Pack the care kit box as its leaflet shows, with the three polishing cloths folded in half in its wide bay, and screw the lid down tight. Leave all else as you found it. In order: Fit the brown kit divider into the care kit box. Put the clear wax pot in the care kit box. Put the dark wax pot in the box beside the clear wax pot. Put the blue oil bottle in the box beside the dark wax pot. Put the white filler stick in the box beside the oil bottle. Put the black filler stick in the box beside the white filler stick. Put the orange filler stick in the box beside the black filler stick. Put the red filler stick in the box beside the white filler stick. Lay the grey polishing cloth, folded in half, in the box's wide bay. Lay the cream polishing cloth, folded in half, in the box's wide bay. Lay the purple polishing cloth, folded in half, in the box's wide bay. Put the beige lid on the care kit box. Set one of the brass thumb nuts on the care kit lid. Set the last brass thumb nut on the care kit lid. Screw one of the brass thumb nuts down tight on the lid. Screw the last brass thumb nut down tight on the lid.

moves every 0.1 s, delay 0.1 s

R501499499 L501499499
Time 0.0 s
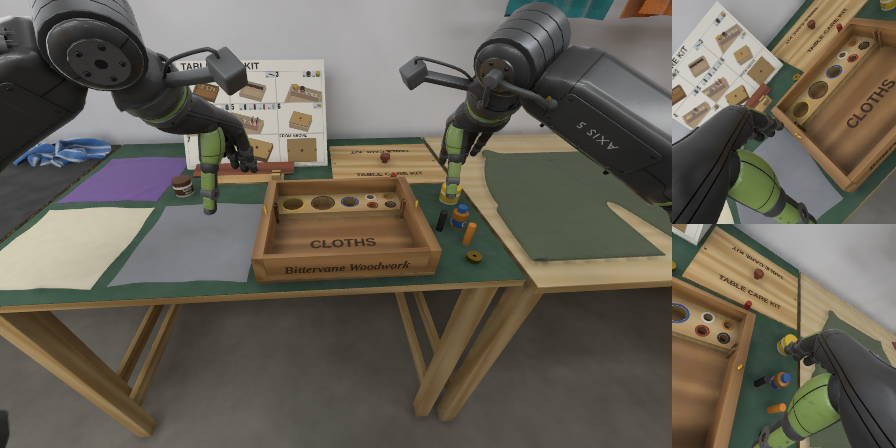C539 R548560361499600500522500598096t515488623i521606624m504606625r487607622l472604602e595543289 L460555342500600500479500402096t515512623i521394624m504394625r487393622l472396602e391542299

B504501505
B515503518
B528506536
B540510550
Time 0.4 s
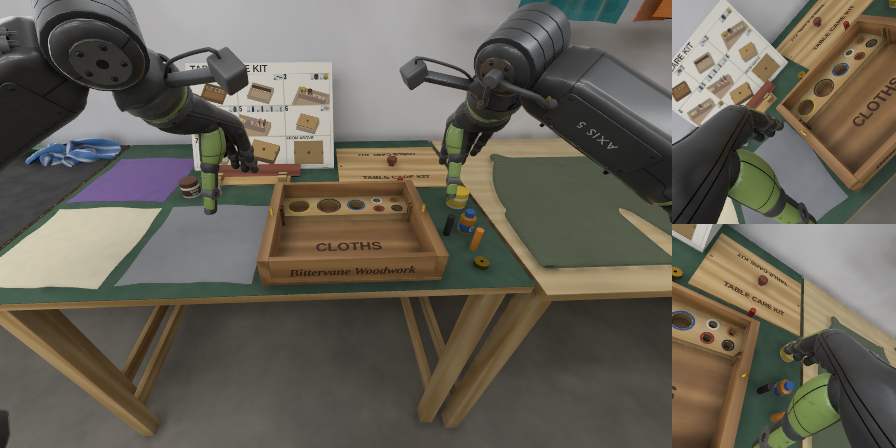C538 R546559363499600501520499598096t515488623i521606624m504606625r487607622l472604602e595543290 L459554344500600500480500402096t515512623i521394624m504394625r487393622l472396602e391542301

B547512558
B549513560
B546512557
B538509548
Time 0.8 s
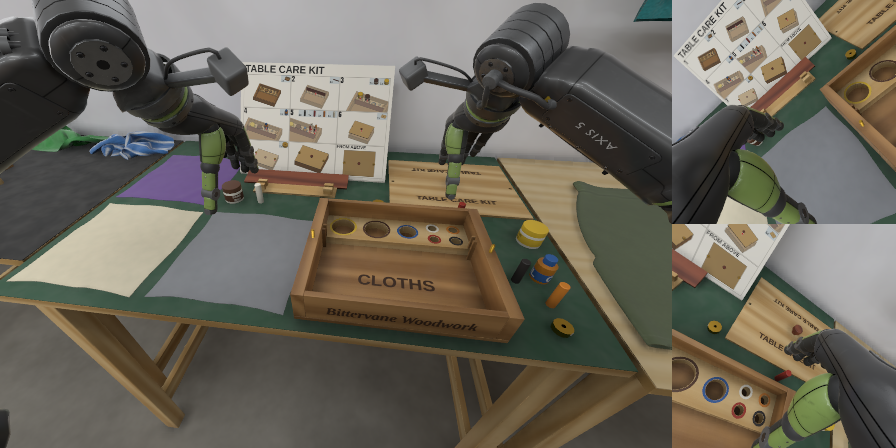C539 R546560362499600500519500598096t515488623i521606624m504606625r487607622l472604602e596542286 L459555342500600499481499402096t515512623i521394624m504394625r487393622l472396602e392541296

B526506534
B512503516
hold
L501497496
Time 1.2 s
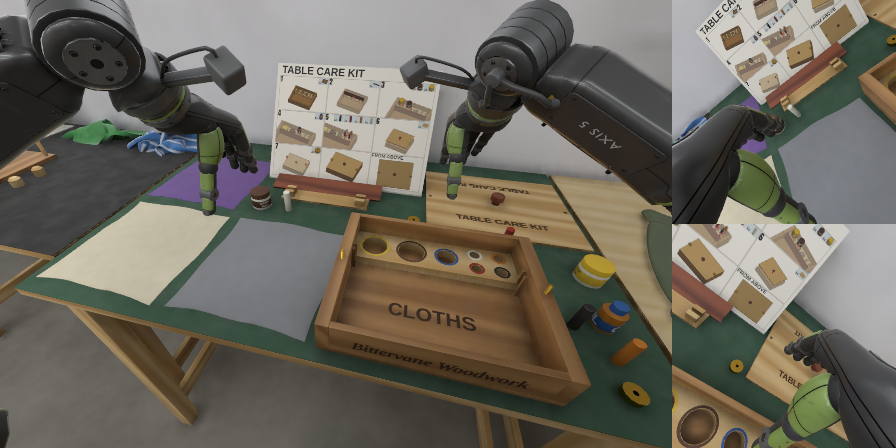C539 R546561359500600500521500598096t515488623i521606624m504606625r487607622l472604602e595544287 L459556340501600499479499402096t515512623i521394624m504394625r487393622l472396602e390543296

hold
hold
hold
hold
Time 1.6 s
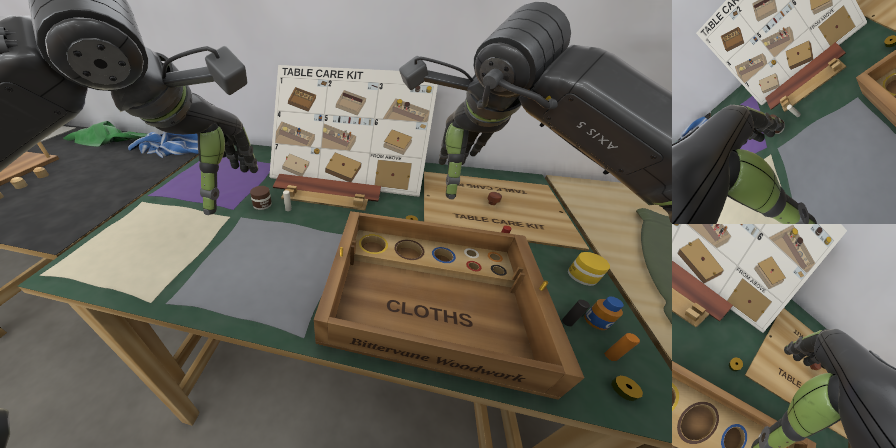C538 R547562361499600500522500598096t515488623i521606624m504606625r487607622l472604602e594545289 L460557343500600499478500402096t515512623i521394624m504394625r487393622l472396602e390544300

hold
hold
hold
hold
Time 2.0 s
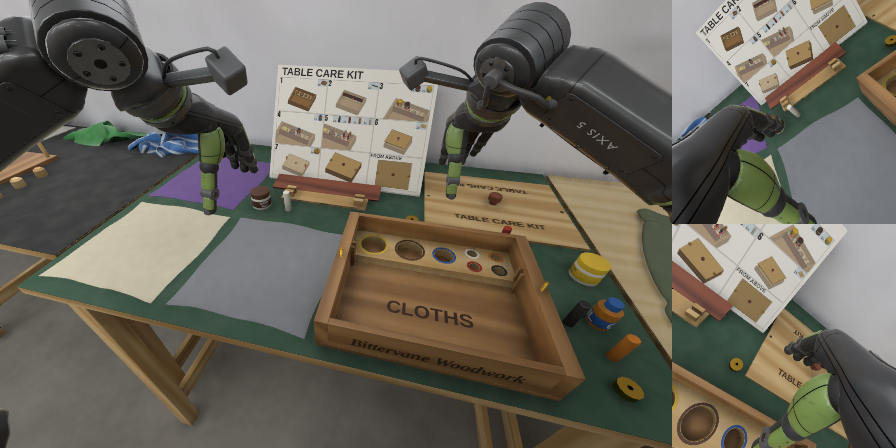C538 R547562361499600500522500598096t515488623i521606624m504606625r487607622l472604602e594545288 L460557343500600500478500402096t515512623i521394624m504394625r487393622l472396602e390544300

Lt509495502i500496498m500499500
Lt540471500i502488494m500489498r500496499l500499499
Lt559440485i504472483m500473493r498485494l497496497
Lt549415465i505464474m500465486r497476489l493488491
Lt508411452i504470476m500469483r496473484l489482485
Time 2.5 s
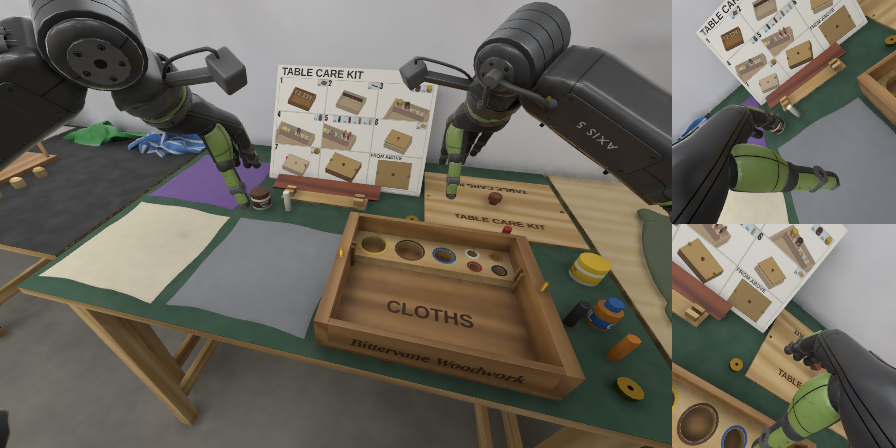C538 R547562361500600500522500598096t515488623i521606624m504606625r487607622l472604602e594545288 L460557343500600499478500402083t565475619i523378616m504375622r487384619l471396602e390544300

Lt483438463i502486486m500483488r497482487l491484485
Lt483471482m500491492r498491492l494489488
Lt489492497i501502502m501500500r499496496l498497496
Lt494504507i502510510m501535518r500513509l499500500
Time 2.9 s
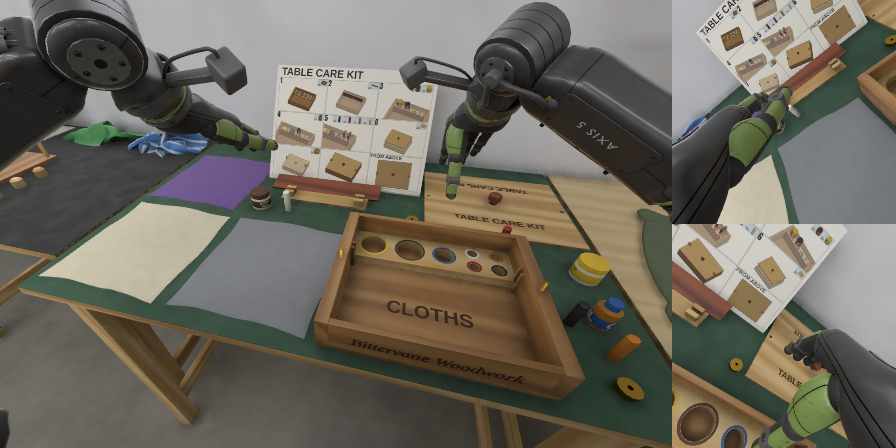C538 R547562361500600500522500598096t515488623i521606624m504606625r487607622l472604602e594545288 L460557343500600499478500402031t562400576i526358598m504351606r483361604l461378586e390544300

Lt488511514i503518515m501589509r503560518l504533519
Lt482518516i502527519m501604465r507597489l513574508
Lt478517511i501522514m501571440r507584448l517581472
Lt483511505r505544439l511554452
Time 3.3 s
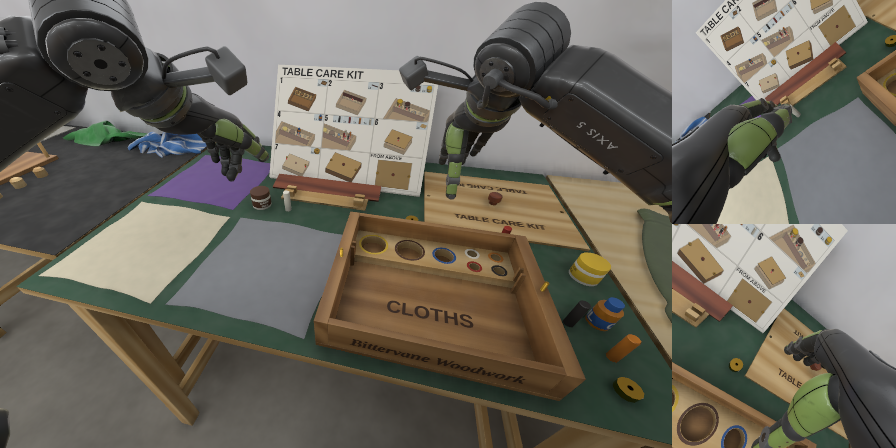C538 R547562361500600500522500598096t515488623i521606624m504606625r487607622l472604602e594545288 L460557343500600499478500402000t546413592i529380616m505452600r487441612l472430604e390544300

Lt491503499i500507503l506515460
Lt497503501m500500494l503500487
Lr500499497l501499495
Rt509505502i500504498m500501500 Lt500503502l500499498
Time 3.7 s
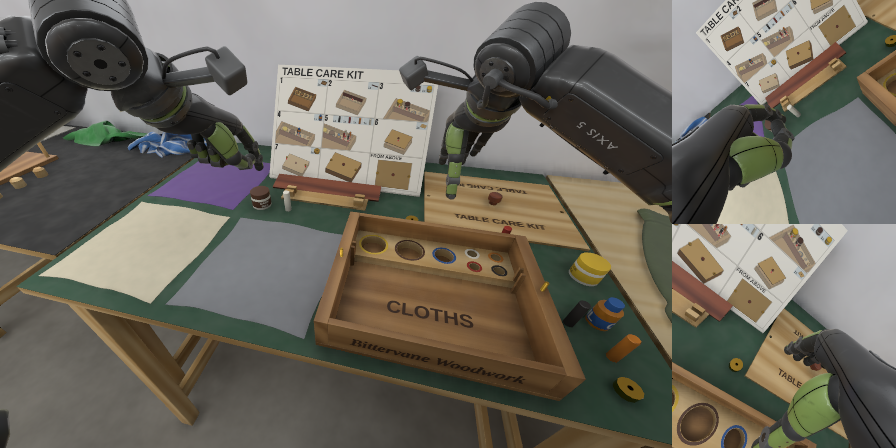C538 R547562361500600500522500598096t515488623i521606624m504606625r487607622l472604602e594545288 L460557343500600500478500402000t533420593i529390621m506460565r490463560l478464557e390544300

Rt540530500i501512494m500511498r500505499l500501499 Ll500500498
Rt559560485i504528483m500527493r498515494l497504497 Lt500501500l500499499
Rt549585465i505536474m500535486r497524488l493512491
Rt508589452i505530476m500530483r496527484l489518485
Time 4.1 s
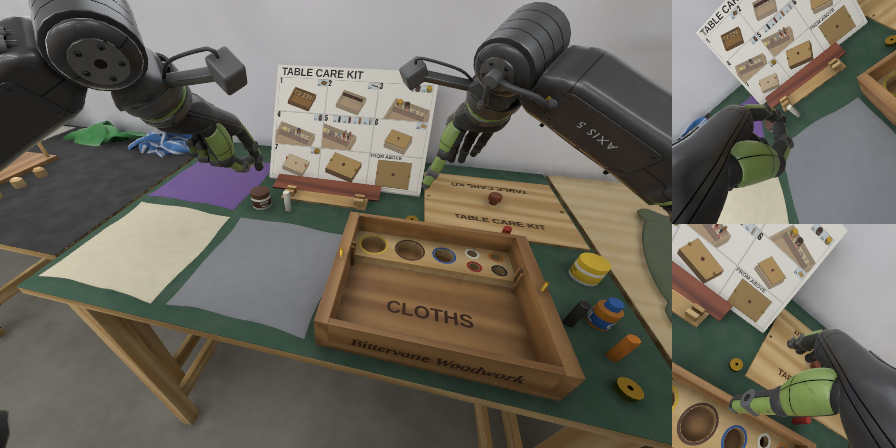C538 R547562361500600500522500598083t565526619i523622616m504625622r487616619l471604602e594545288 L460557343500600499478500402000t533422595i529390621m506460564r490462559l478463555e390544300

Rt483562463i503514486r497518488l491516485
Rt483528483m501509492r498509493l494511488
Rt489508497i500498502m501501500l498503496
Rt496495508i501490510m500466518r501485510l499500500
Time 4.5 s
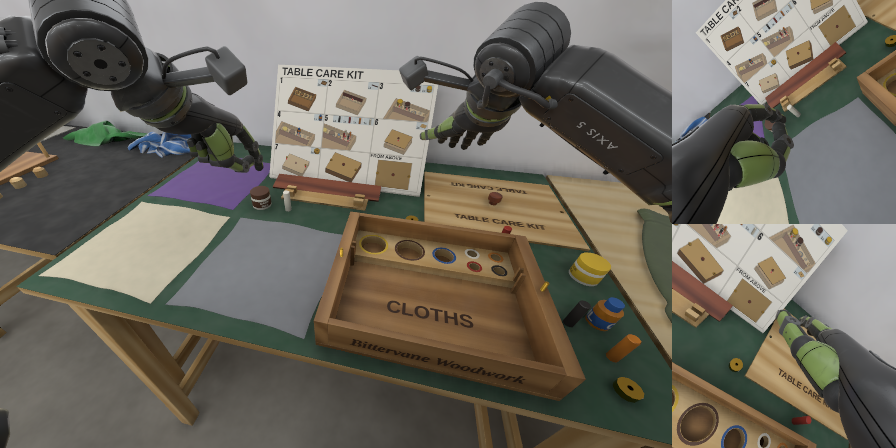C538 R547562361499600500522500598031t562600576i527642598m504649606r483639604l461622586e594545288 L460557343500600499478500402000t533422595i529390621m506460564r490462559l478462554e390544300

Rt488489514i502482515m500411509r504435515l504467519
Rt481482516i502473519m501396465r507402483l513426508
Rt477484511i501478514m501428440r506419448l517419472
Rt483489505m501476449r504461441l511446452
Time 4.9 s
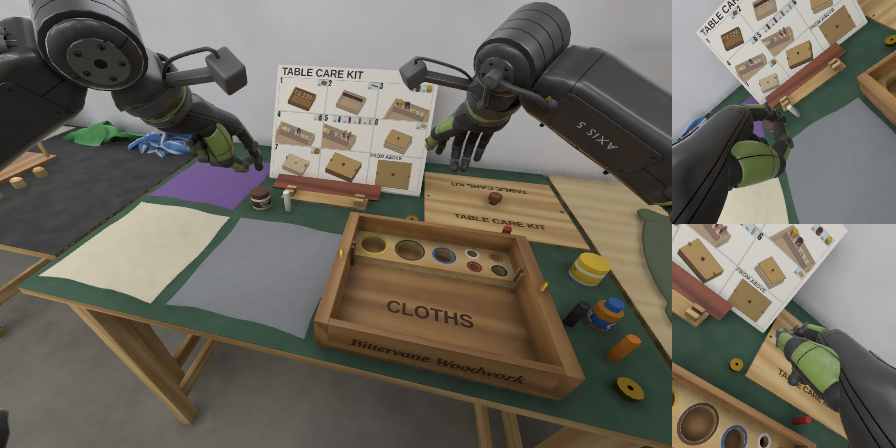C538 R547562361499600500522500598000t546587592i529620616m505548600r488556609l472570604e594545288 L460557343500600499478500402000t533422595i529390621m506460564r490462559l478462554e390544300

Rt490495502i500493503l506485460
Rt497497501m500501494l503500487
Rt500498500m500500498r500501496l501501495
R500500500l500501498 L500499501
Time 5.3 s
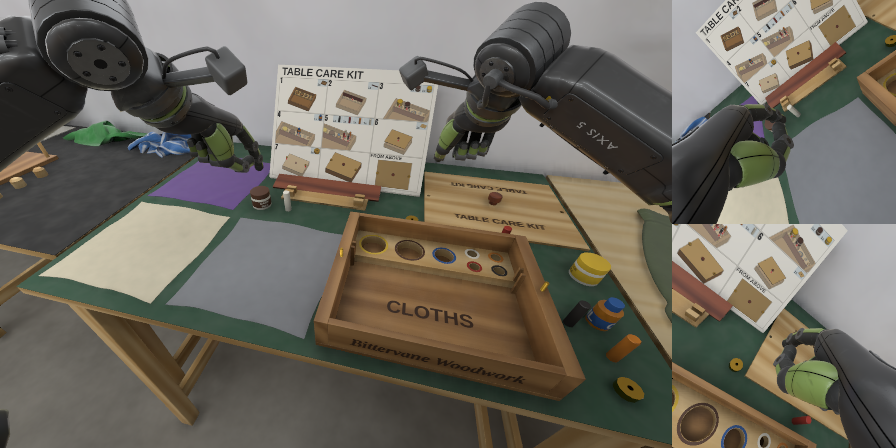C538 R547562361500600500522500598000t533580595i529610621m505540564r490537560l478536557e594545288 L460557343500600499478500402000t533422595i529390621m506460564r490462559l478462554e390544300

R499501502l500500498 L499500505
R497502504500500501500t499499500l500501499 L498502510500500499500
R495503507501500502500 L497504515
R494504509501500502500 L496505521500500498500
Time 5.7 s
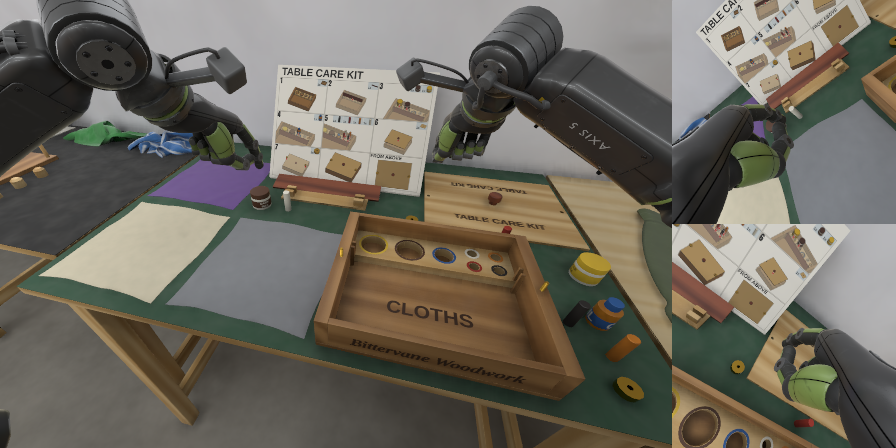C538 R546563362498600500522500597000t533578594i529610621m505540564r490538559l478537555e593545289 L459558346501600499478500402000t533422595i529390621m506460564r490462559l478462554e390544300

R493505511501500502500 L495505526500500498500
R491506513501500503500 L494506528500500498500
R491506514501500503500 L494506529500500498500
R491506513501500503500 L495506529500500498500
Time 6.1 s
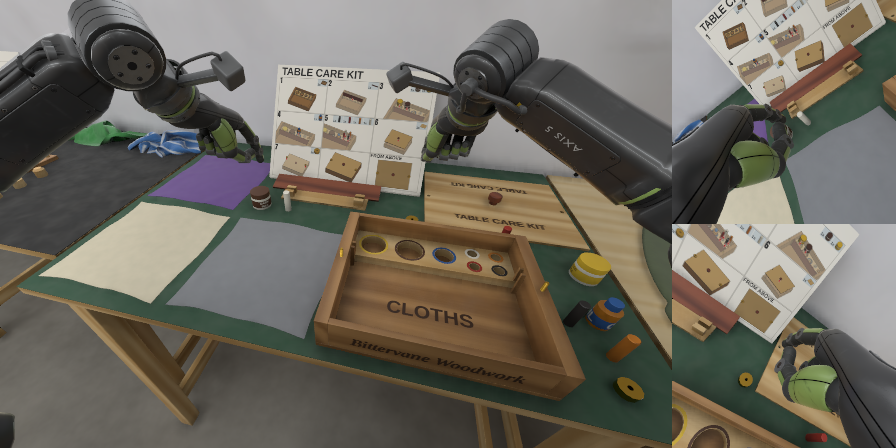C538 R542566368495600501522500597000t532578594i529610621m505540564r490538559l478538554e589546291 L456561358504600498478499402000t533422595i529390621m506460564r490462559l478462554e391547301

R492506513501500503500 L495506528500500498500
R492507513501500503500 L494506529500500498500
R491507513501500503500 L494506529500500498500
R491506513501501503500 L494506529500500498500e507500506
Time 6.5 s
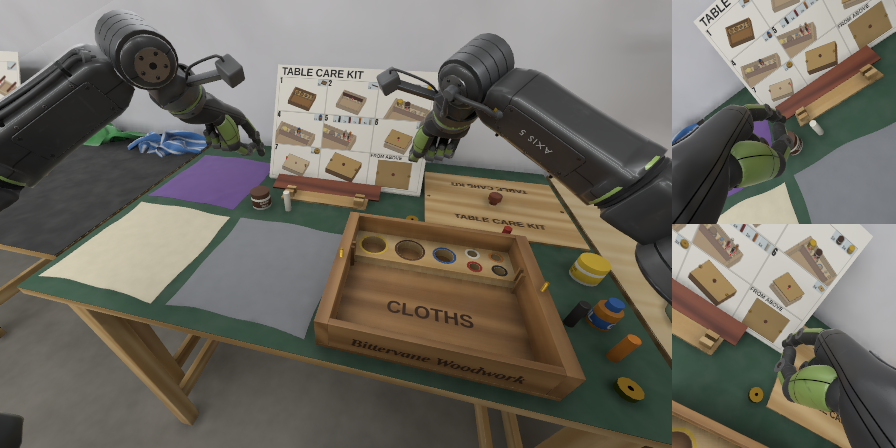C539 R540565372490599502522500598000t532578594i529610621m505540564r490538559l478538554e587544292 L455560369508600497478499402000t533422595i529390621m506460564r490462559l478462554e395545301

R491506513501501503500 L494506529500500497500
R492507513501500503500 L494505528
R492508513 L494506528500500498500
R493509512501500502500 L494506529501500498500
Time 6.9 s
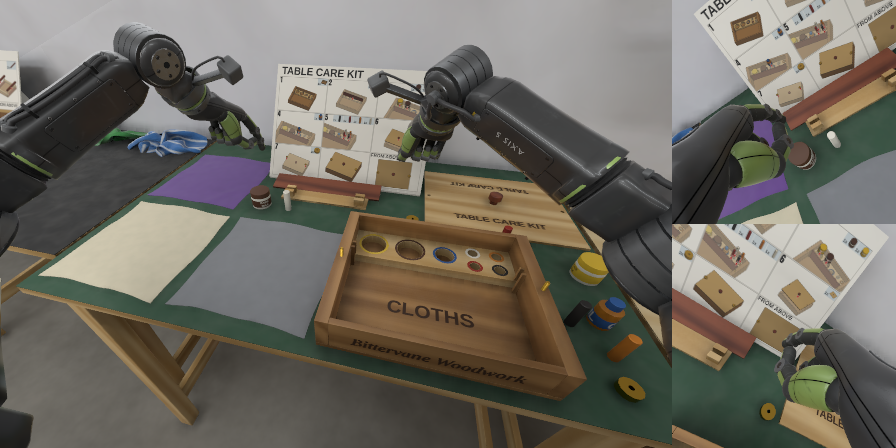C539 R535568379486599503522500598000t532578594i529610621m505540564r490538559l478538554e581545294 L452563382511599496478499402000t533422595i529390621m506460564r490462559l478462554e400545304

R494510510501500503500 L494506529501500498500
R495513509 L494508528500500498500
R496514508 L495510527500500498500
R496516507 L496514524500500498500
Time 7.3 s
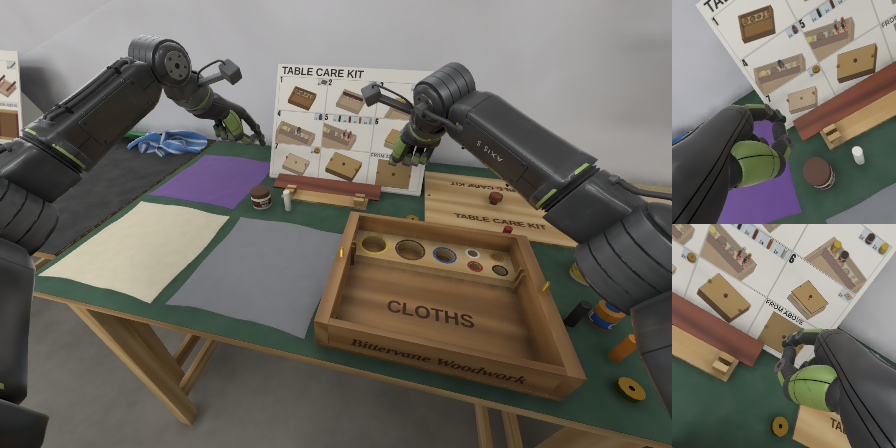C539 R532574384483599503522501598000t532578594i529610621m505540564r490538559l478538554e576548295 L449567395515599496478499403000t533422595i529390621m506460564r490462559l478462554e406546309

R498516505 L497519520
R499517503 L498523517
R500517503 L500526512501500500500
R501515502 L501526507
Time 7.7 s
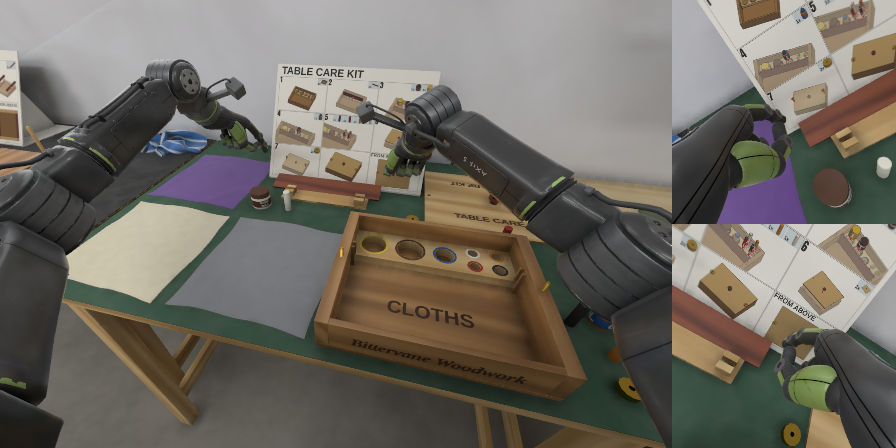C539 R531582386483599503522500598000t532578594i529610621m505540564r490538559l478538554e574551296 L448576404517599495478499403000t533422595i529390621m506460564r490462559l478462554e413549313

R500514501 L501524505
R500511501 L501518503
R501509501 L502515502
R501506500 L502511501
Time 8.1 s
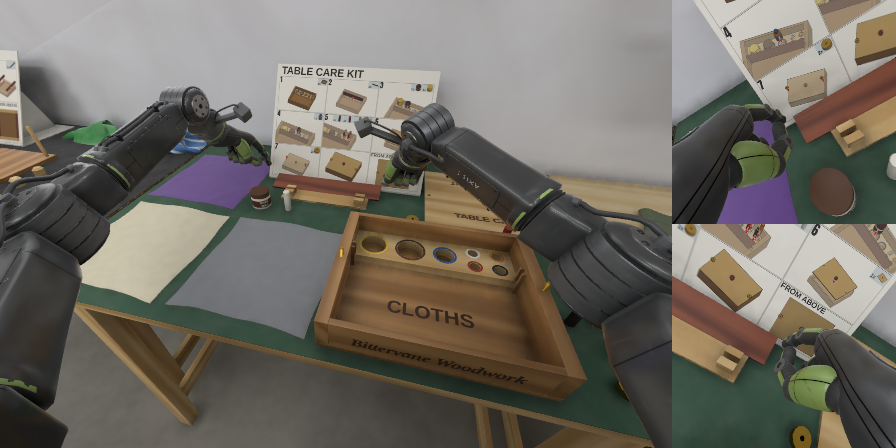C539 R531588388483599503522500598000t532578594i529610621m505540564r490538559l478538554e573554296 L448586407517599496478500403000t533422595i529390621m506460564r490462559l478462554e415554314

R501504499 L501507501
R501502499 L501503500e502499501
hold
hold
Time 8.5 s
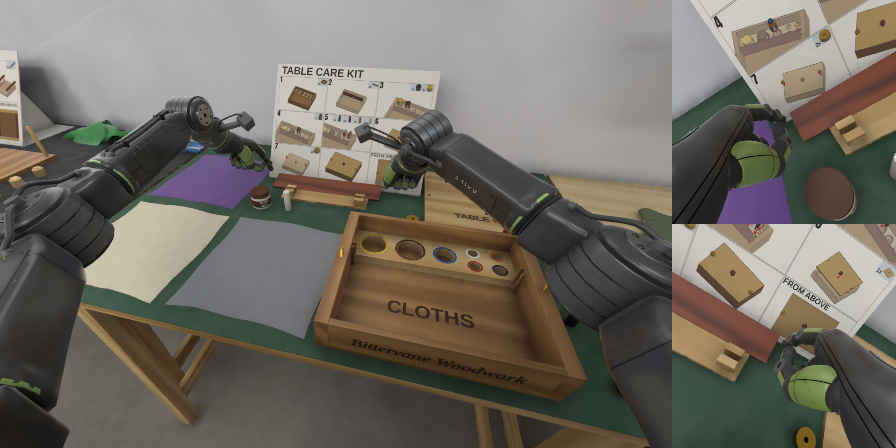C539 R531590388483599503522500598000t532578594i529610621m505540564r490538559l478538554e573555296 L449590408517599496478500403000t533422595i529390621m506460564r490462559l478462554e415556314

hold
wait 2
R501497498 L501497498
L501497497
R501498498
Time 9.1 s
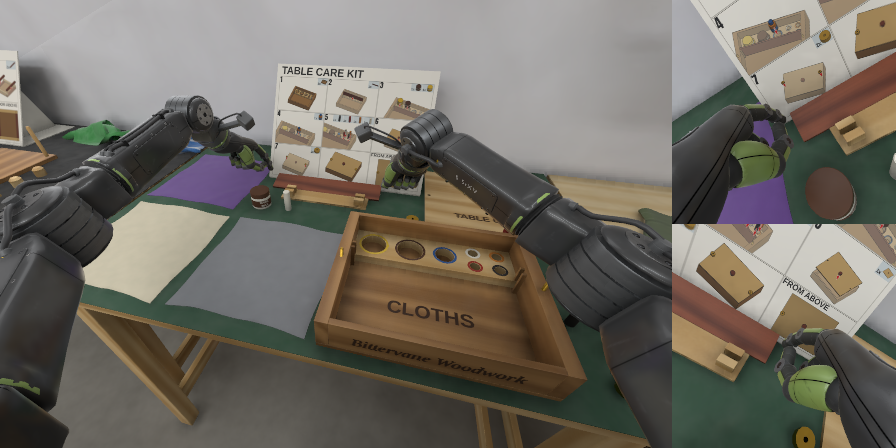C539 R531590388483599504522500598000t532578594i529610621m505540564r490538559l478538554e573555296 L449589408517599496478500403000t533422595i529390621m506460564r490462559l478462554e415555314

hold
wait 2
R502500500 L501500500
R503501502 L501501502
R503502503 L500502503
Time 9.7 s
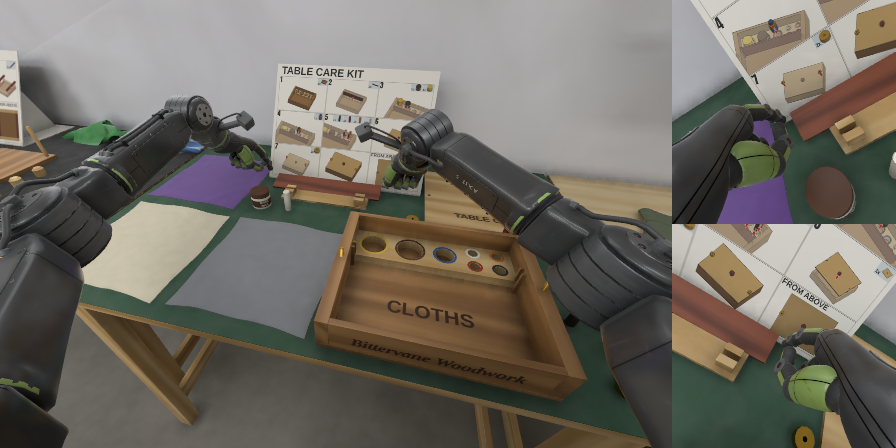C539 R531590388483599504522500598000t532578594i529610621m505540564r490538559l478538554e573555296 L449590408517599496478500403000t533422595i529390621m506460564r490462559l478462554e415555314

R502502503 L500503503
R502502502 L500503502
R502502502 L500502502
R502503502 L501503501
